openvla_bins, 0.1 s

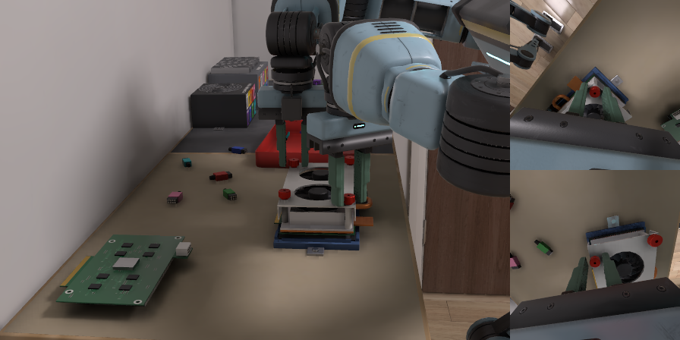R 66 -19 1122, 3 95 31, 99 0 -12, 26. L 134 35 947, 3 95 31, -92 15 -37, 26. Base. Camera 409, -4 -95 -31

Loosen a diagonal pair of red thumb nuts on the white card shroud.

128 128 128 130 169 141 60 128 128 128 130 169 141 61 128 128 128
